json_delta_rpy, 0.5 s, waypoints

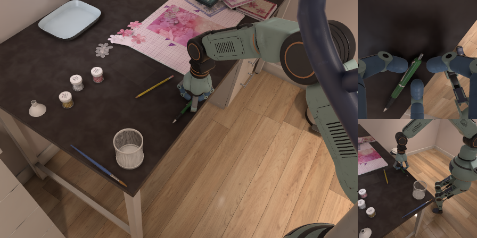R 528 228 866, 1 0 -100, -74 -67 0, 28, tips 0 -22 132, 19 11 132, -19 11 132. Camera -98 486 1685, 56 -19 -81, -22 -97 8

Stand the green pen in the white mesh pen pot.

{"arm": {"position": {"x": -0.9, "y": -0.3, "z": -11.2}, "rotation": {"roll": 0.2, "pitch": 0.3, "yaw": 0.3}, "thumb": {"thumb_x": 0.0, "thumb_y": 0.7, "thumb_z": 0.5}, "index": {"index_x": -0.2, "index_y": 0.4, "index_z": -0.7}, "middle": {"middle_x": 0.2, "middle_y": 0.4, "middle_z": -0.7}}}
